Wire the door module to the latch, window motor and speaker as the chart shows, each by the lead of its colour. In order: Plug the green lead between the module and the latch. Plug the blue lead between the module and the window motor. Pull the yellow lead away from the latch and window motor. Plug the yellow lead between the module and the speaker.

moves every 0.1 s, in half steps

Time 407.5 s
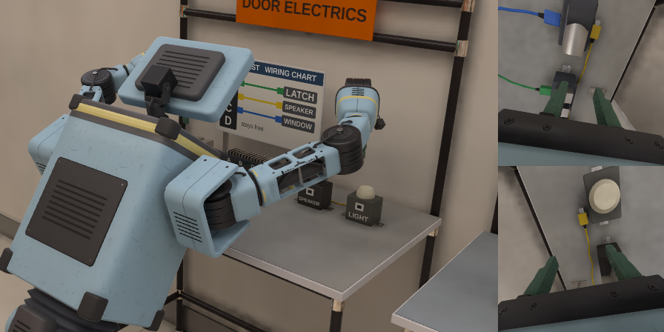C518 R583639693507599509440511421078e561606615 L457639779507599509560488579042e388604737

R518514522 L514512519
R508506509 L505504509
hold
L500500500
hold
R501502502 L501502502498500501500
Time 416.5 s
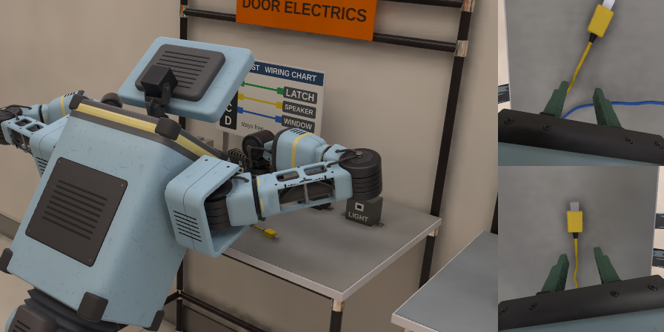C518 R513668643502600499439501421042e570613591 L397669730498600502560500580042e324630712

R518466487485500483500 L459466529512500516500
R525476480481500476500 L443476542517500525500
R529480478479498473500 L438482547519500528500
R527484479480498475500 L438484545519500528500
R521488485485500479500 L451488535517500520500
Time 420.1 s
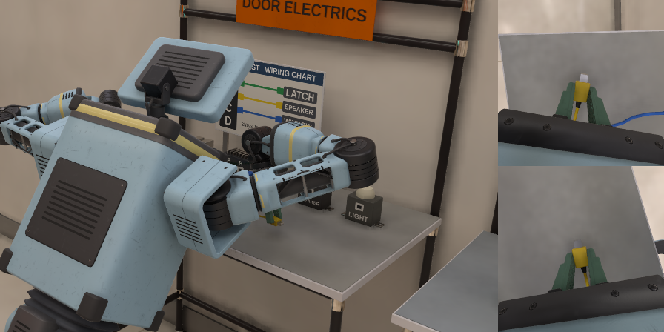C518 R526663637525594477433500426021e568607596 L389664743481594528582500557021e324630711

R528470527500464500500 L589466485498532501500
R528474527500462500500e499490491 L587474485500532500500
R527480526500462500500 L581482486500530500500e558472545
R526486524500462500500 L573490486500530500500
R525492522502462499500 L570494488499530498500
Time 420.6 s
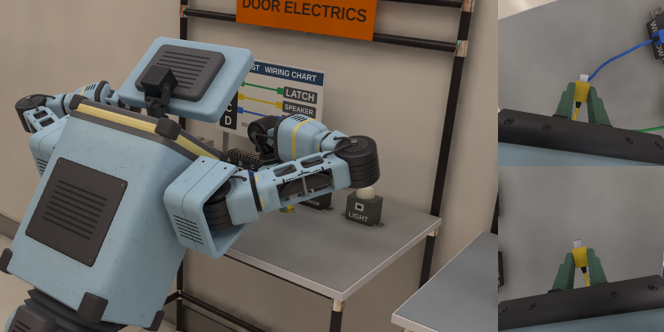C518 R533658644532594487463500407021e568606594 L411659739489594533595501531021e340623725

R523496523502462499500 L568498489499528498500
R523498523500462500500 L567498487500528500500
R523498523500462500500 L567498487500528500500
R523498523500462500500 L568496489500528500500
R523498523500462500500e504506484 L567496487500528500500
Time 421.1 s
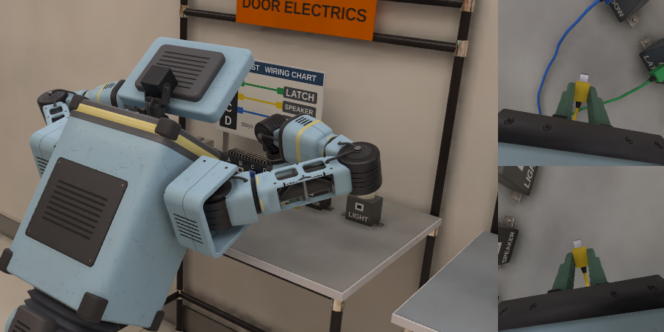C518 R539657650535594499497500400021e569609591 L429658736497594534600501505021e354620733

R523498523500462500500e503502482 L567498487500528500500
R522496524501462502500 L569498486499528498500
R522496524501462502500 L567496487499528498500
R523498523500462500500 L567496487502530499500
R522498524500462500500 L569498486502528499500
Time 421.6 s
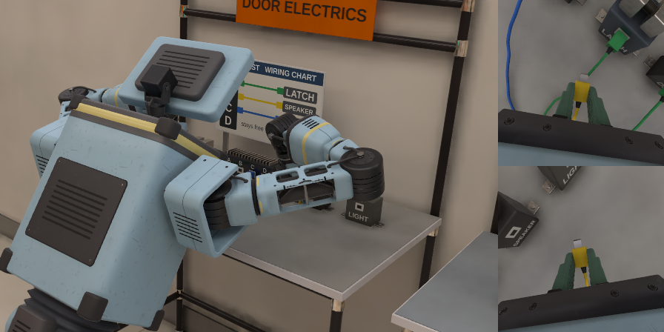C518 R545656657532594511532500405021e570611587 L447658732507594534598501478021e369618738

R522496524500462500500 L569498486500528500500e555490509
R522496524502462499500 L567496487500528500500e553486506
R521498523500462500500 L566496486500528500500
R521498523500462500500 L571498485499528498500
R525500525500462500500 L575500485499528498500
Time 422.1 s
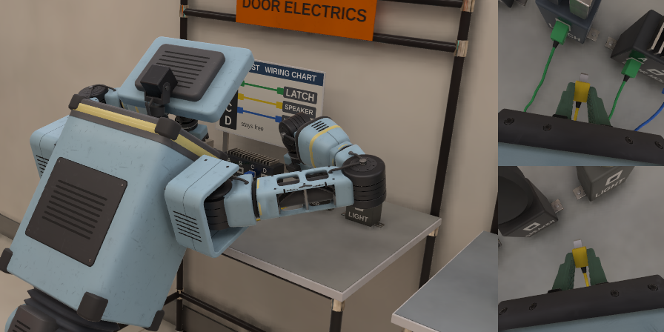C518 R551656663527594521563500422021e571614583 L466657728515594530589500454021e384616740

R526502527500464500500 L577502484500526500500
R525504525500468500500 L574502483500524500500
R519502519502476499500e500500493 L558502488500520500500
R512500512503484501500 L538502493501512497500
R504500507500492500500 L517502497501506497500
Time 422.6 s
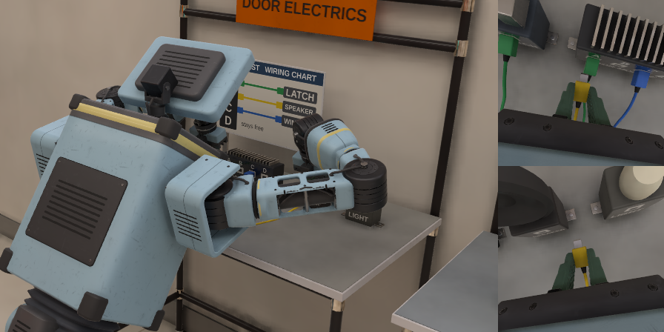C518 R556656668521594527579500439021e571615581 L481658725521594527580500440021e398616739

R501502502500496500500 L503500498500502500500
hold
hold
R489500513 L515502493
R475502529 L532504487
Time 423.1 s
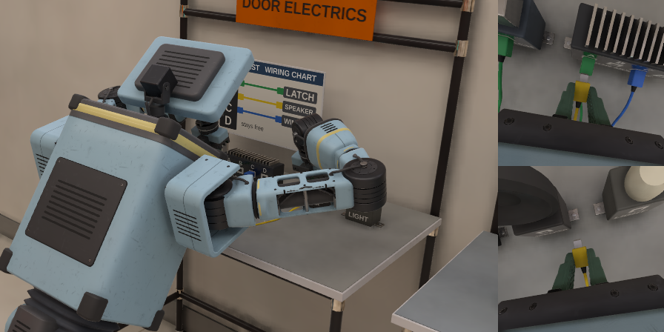C518 R555656670521594528580500440021e571616582 L483658724521594527579500439021e400616739

R466504544 L548508483
R464506552 L556510480
R470512546 L551516483
R479518534 L537520492
R490518522 L522518498
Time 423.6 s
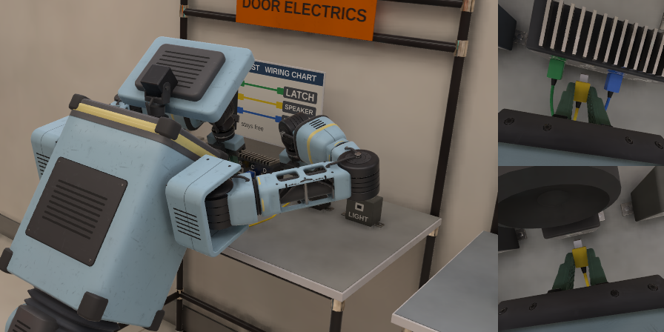C518 R547659681521594527580500440021e569615596 L495662720520594527579500439021e413617736

R499514514 L512512504
R503510510 L506508506
R506508506 L506506506
R506504506 L506504506
R506504506 L505504509
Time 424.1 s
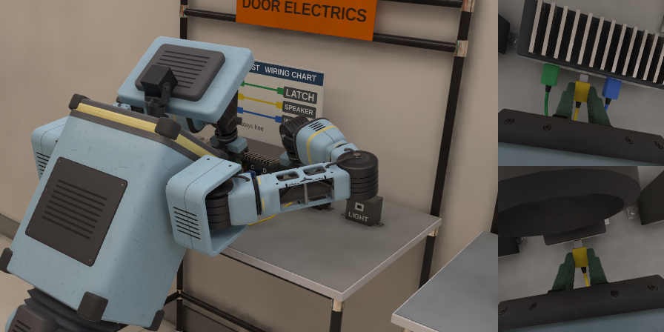C518 R548662684521594528580500440021e569616598 L497664722521594527580500439021e414619736

R504502507 L504502507
R504500507 L503500505
hold
hold
R505500504 L505500504
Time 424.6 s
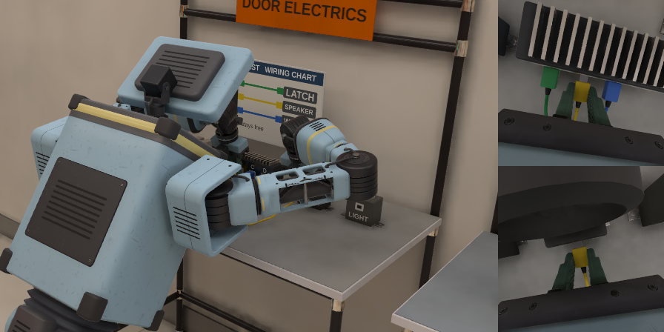C518 R548662684521594527580500440021e569616599 L497664722520594527579500439021e414619736

R507500508 L507500508
R510500513 L510500513502500499500
R512500516503500498500 L512500516
R512500516 L513500513503500498500
R513500518 L514500515
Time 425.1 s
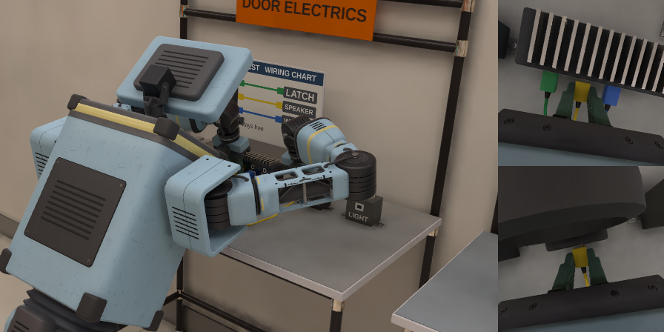C518 R549662685520594527580500440021e569617600 L498664724520594528580501439021e415619736

L514500515
hold
hold
hold
R506500506e499494498 L505500504
R502500503502500499500e500492496 L503500501499500498500
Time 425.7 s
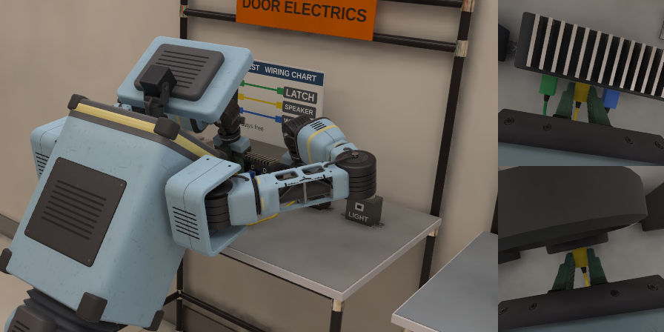C518 R550662686521594527580500440021e569616600 L499664724520594528580501439021e415619736

R500500500 L501500497e497496502
R499500498500500500500 L500500496e499492498
hold
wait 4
R498500497
hold
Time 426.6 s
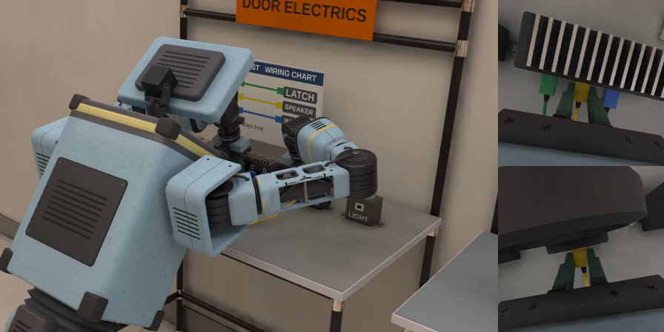C518 R550662686521594528580500440021e569616600 L499664724521594528580500440021e415618736

hold
R498500497498500501521 L500500496498502501521
R498498497
R497490495 L497492495
R496478493 L494480494
R491460485 L486460488
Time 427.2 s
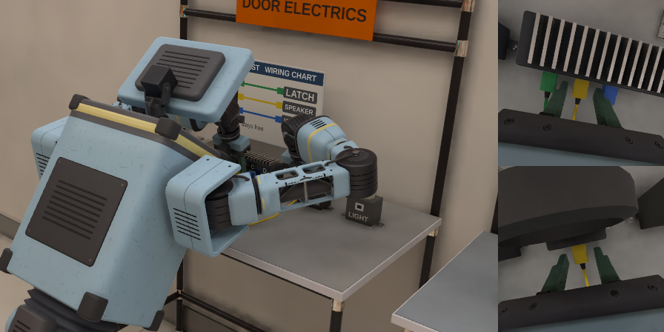C518 R549660685521594527580500440042e569615599 L498662723520594527579500439042e415617736

R485446472 L477446477
R478438452 L459438467
R474436438 L447438460
R473438432 L441438456
R476444433e497474453 L442444458500500500500
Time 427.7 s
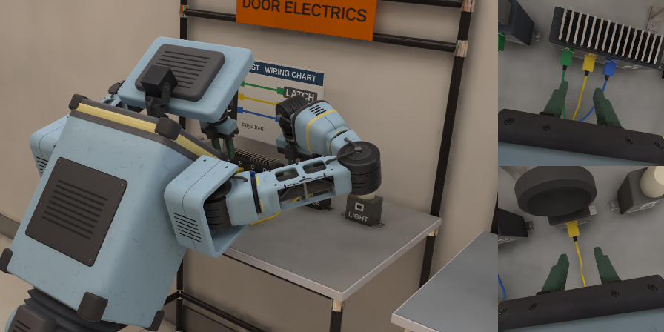C518 R543644672521594527580500440042e569609590 L487646715521594527579500439042e408609736

R481458446 L454458467
R488472465 L470472478
R495486484 L485486490
hold
hold
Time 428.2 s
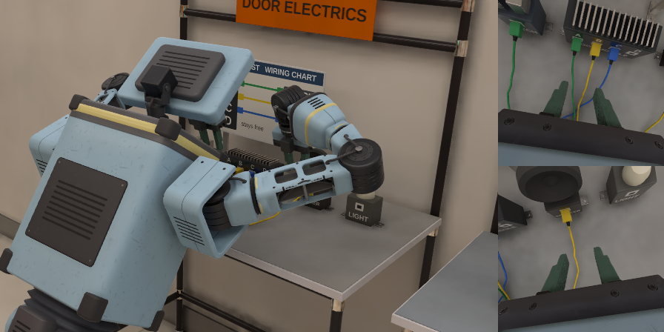C518 R541637664521594527580500440042e568606585 L480640710521594527579500439042e405605735

hold
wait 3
R501500502
hold
hold
hold
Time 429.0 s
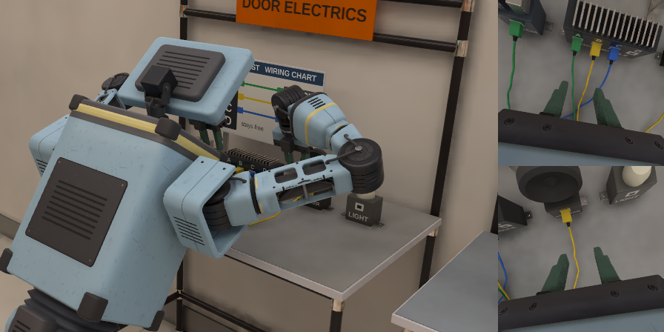C518 R541637664521594527580500440042e568606585 L480640710521594527579500439042e405605735

hold
hold
hold
hold
hold
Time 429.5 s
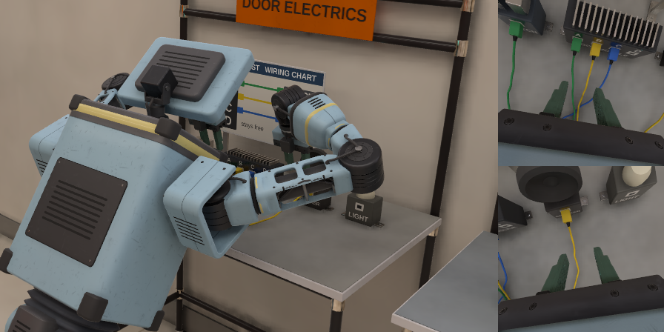C518 R541637664521594527580500440042e568606585 L480640710521594527579500439042e405605735

done
